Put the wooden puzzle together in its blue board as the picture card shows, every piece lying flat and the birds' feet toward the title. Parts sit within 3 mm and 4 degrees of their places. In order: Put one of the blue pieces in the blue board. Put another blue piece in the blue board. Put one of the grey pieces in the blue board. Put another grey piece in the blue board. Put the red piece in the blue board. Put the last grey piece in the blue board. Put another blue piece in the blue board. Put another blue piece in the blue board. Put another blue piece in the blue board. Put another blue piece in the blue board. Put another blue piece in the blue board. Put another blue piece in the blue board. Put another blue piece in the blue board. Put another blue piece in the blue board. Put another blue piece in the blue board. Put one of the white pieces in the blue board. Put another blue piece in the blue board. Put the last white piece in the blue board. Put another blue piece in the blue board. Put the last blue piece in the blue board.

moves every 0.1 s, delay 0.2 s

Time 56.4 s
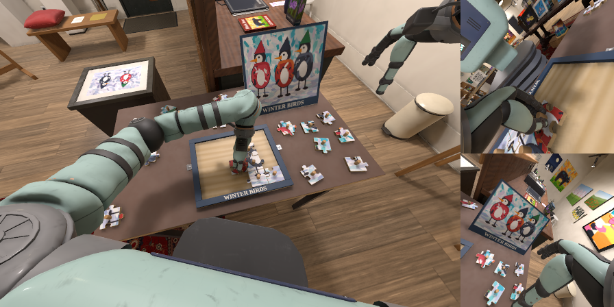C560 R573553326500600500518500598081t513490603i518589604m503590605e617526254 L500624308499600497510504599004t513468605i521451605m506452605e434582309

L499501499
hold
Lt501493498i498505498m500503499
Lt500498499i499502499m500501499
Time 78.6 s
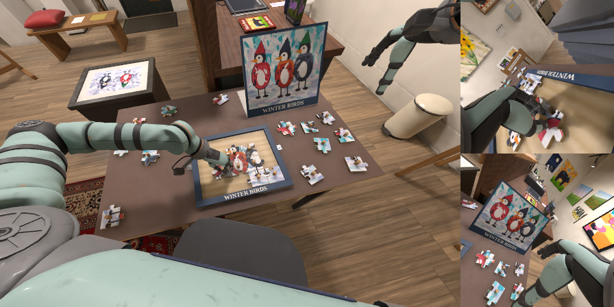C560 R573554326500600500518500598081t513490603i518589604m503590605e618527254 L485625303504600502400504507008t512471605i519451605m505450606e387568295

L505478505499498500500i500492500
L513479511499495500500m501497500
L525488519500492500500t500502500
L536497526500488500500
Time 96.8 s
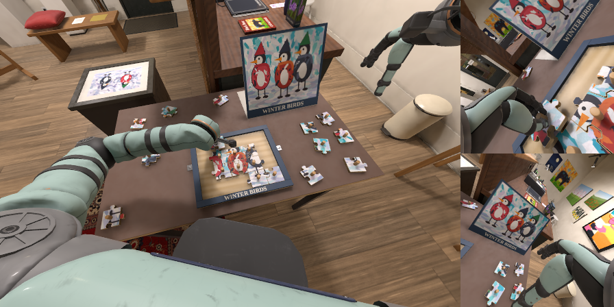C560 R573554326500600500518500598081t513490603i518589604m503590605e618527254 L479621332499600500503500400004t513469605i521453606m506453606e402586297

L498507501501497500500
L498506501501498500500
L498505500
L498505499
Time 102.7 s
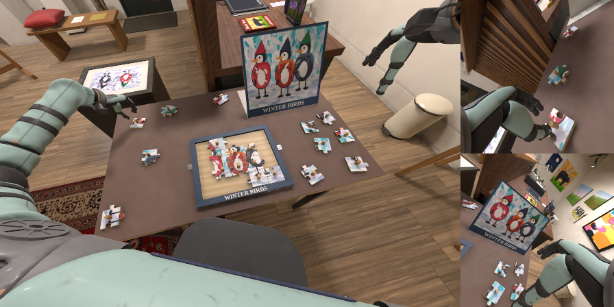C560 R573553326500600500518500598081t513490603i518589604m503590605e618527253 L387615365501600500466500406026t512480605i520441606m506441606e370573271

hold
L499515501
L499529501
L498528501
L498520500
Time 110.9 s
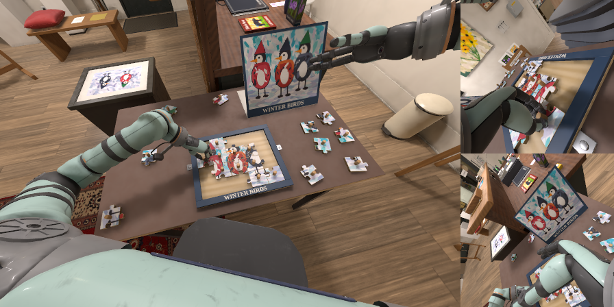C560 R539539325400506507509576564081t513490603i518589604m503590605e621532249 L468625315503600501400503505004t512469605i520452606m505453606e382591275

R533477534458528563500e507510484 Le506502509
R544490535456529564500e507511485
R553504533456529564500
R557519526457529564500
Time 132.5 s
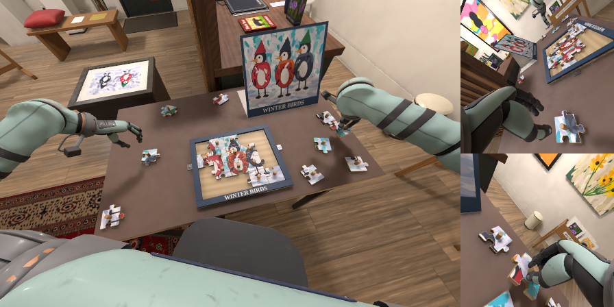C560 R594614339501600501592499539004t513532605i520548605m505549605e609563268 L411604320500600500423500436026t513480605i520442606m505441606e360566241

R450500496500468500500
R450501495500468500500
R450501495500469501500
R449501496500469501500
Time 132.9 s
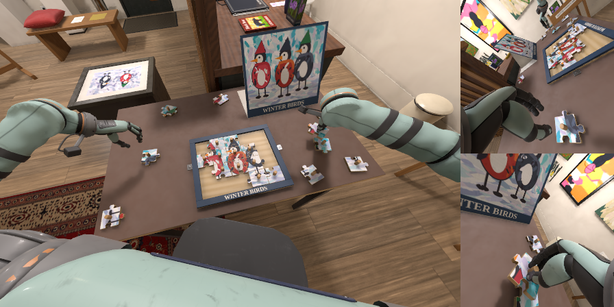C560 R573613338501600500563499578004t513532605i520549605m505549605e609565268 L411604320500600500423500436026t513480605i520442606m505441606e360566241

R450501496500469501500
R450500496500468501500
R450500496500468500500
R450501496500468500500
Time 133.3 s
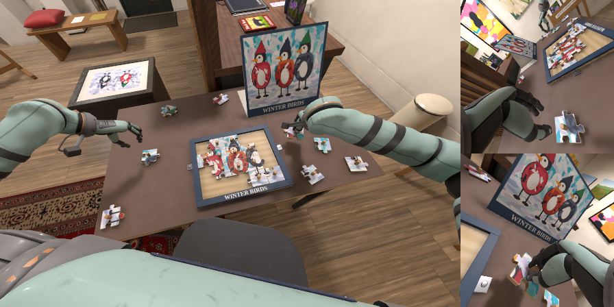C560 R551614336500600500520500598004t513532605i520549605m505549605e605569270 L411604320500600500423500436026t513480605i520442606m505441606e360566241

R451501496499469501500
R451501496499469501500
R450501496500468501500
R450501496500468501500
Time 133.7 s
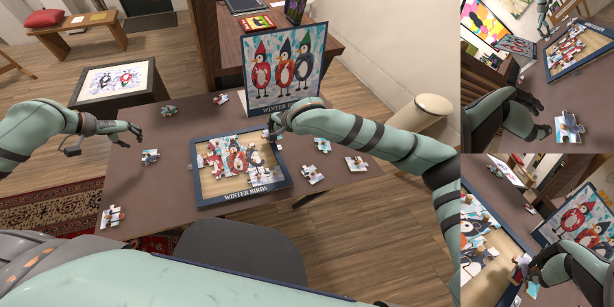C560 R530613334501600500472500596004t513532605i520549605m505549605e599571276 L411604320500600500423500436026t513480605i520442606m505441606e360566241

R450500496500469501500
R450500496500469501500
R451501496500468501500
R450501496500468501500
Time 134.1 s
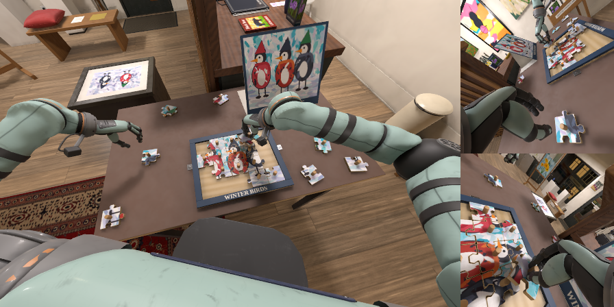C560 R508613332501600500430500572004t513532605i520549605m505549605e589571283 L411604320500600500423500436026t513480605i520442606m505441606e360566241

R450501497500469500500
R451501496500469500500
R452500496500469501500
R455500497500471501500
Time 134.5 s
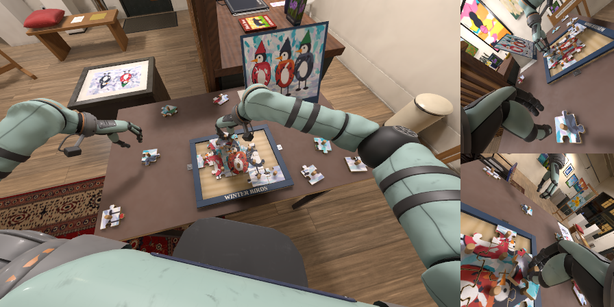C560 R487614330501600500405501530004t513532605i520549605m505549605e572570290 L412604320500600500423500436026t513480605i520442606m505441606e360565241

R461501497501475500500
R472504497501482500500
R483508499501488500500
R492515500
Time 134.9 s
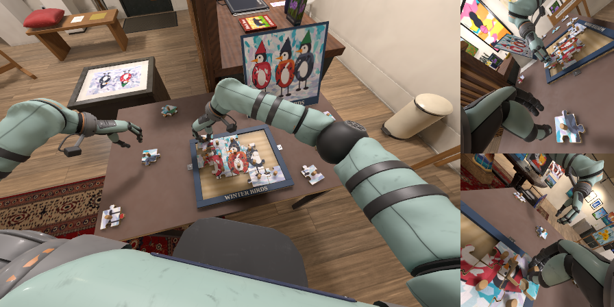C560 R469614328500600499401500489004t513532605i520549605m505549605e550570293 L412604320500600500423500436026t513480605i520442606m505441606e361565240

R498519501
R499513501500500500500
hold
R498501500
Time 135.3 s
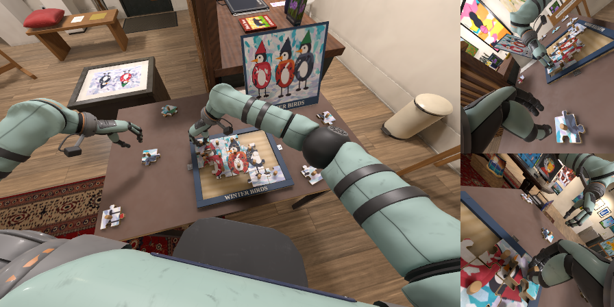C560 R467620328500600500402500482004t513532605i520549605m505549605e543572292 L412604320500600500423500436026t513480605i520442606m505441606e361565241

hold
R499502500
R499504502499500502500
R499506503498499503500
R499506502498499502500
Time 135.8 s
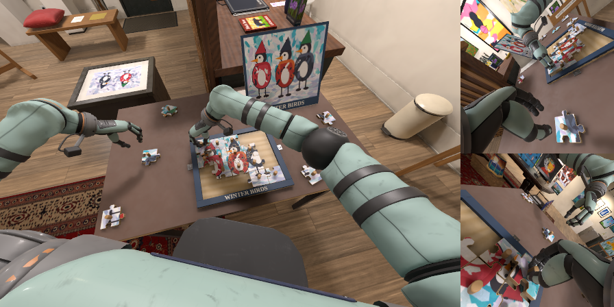C560 R467620328500600500402500482004t513532605i520549605m505549605e543573292 L412604320500600500423500436026t513480605i520442606m505441606e361565241

R499505501
R498505501
R498505500
R499506500
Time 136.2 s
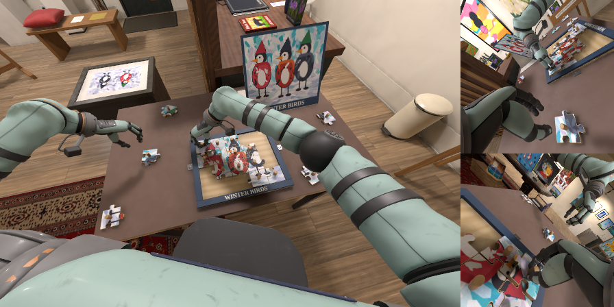C560 R467622329497600497402497481004t513532605i520549605m505549605e542574291 L412604320500600500423500436026t513480605i520442606m505441606e361565241

R499506500
hold
hold
hold
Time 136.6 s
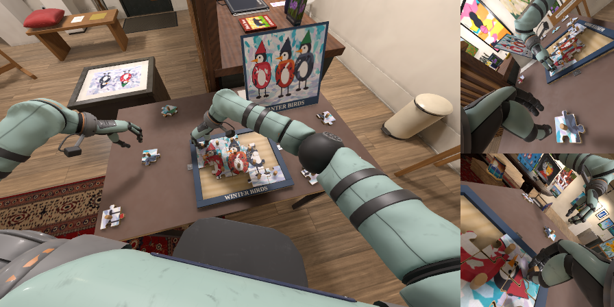C560 R467624329497600497402497481004t513532605i520549605m505549605e542575290 L412604320500600500423500436026t513480605i520442606m505441606e361565241

hold
R498502501
R499502502
R499502502
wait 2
Rt500508497i499495498m500497499
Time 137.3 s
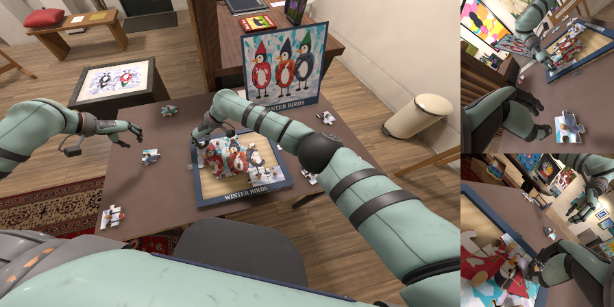C560 R467625329497600497402497481004t513532605i520549605m505549605e541575290 L412604320500600500423500436026t513480605i520442606m505441606e361565241

R498502500500501500500t500503500i500498500m500499500
Rt500499500i500501500m500501500
Rt500499500i500502500m500501500
R498501501t500498500i500502500m500502500
R498498501t500498500i500503500m500503500
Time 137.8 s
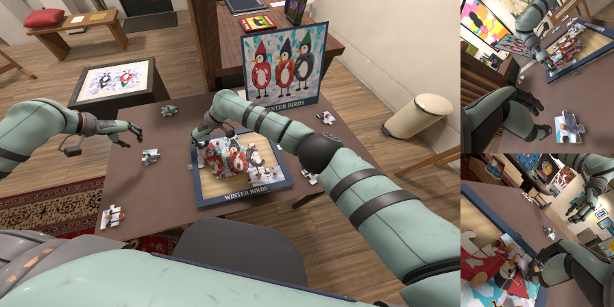C560 R467625329497600497402496482006t512531605i520549606m505550605e541576290 L412604320500600500423500436026t513480605i520442606m505441606e361565241

R498490500t501493500i500506500m500506500
R500482501t501490500i500508500m500509500
R507478503500502500500m500506500
R517478505500505500500
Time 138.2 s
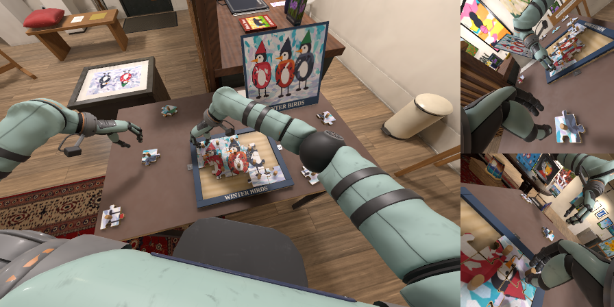C560 R467621329497600497402497482016t513526605i520554606m505554605e542575291 L412604320500600500423500436026t513480605i520442606m505441606e361565241

R531487509500510499500
R542497512500514499500
R550501514499517500500
R554501515499518499500e559500489
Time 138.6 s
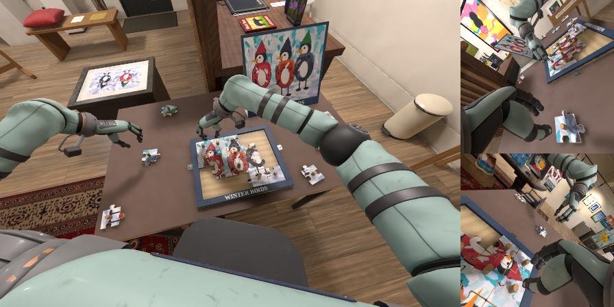C560 R478614332497600498400497493027t513520605i520559606m505559605e553571293 L412604320500600500423500436026t513480605i520442606m505441606e361565241

R554501515500518499500e555497486
R555501515500519499500
R555500515499519499500
R554501515499519499500
